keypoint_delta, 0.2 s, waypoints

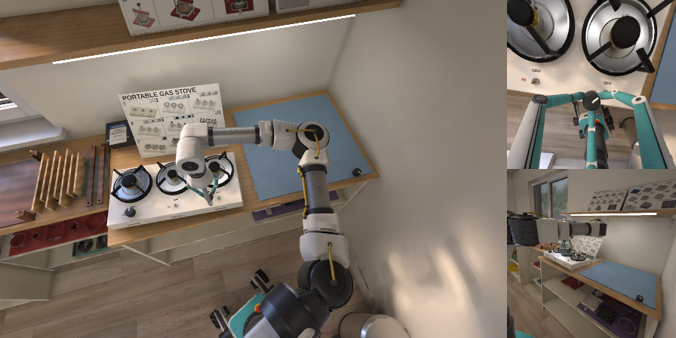R -177 855 361, 1 100 0, 99 -1 -16, 28, tips 0 -20 198, 17 11 199, -17 11 199. Base. Head -39 60. Camera 1767, 0 87 49, 100 0 0

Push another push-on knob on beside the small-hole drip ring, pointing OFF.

R435496487514500488485501515t500520493i477484490m524484490 B500500500
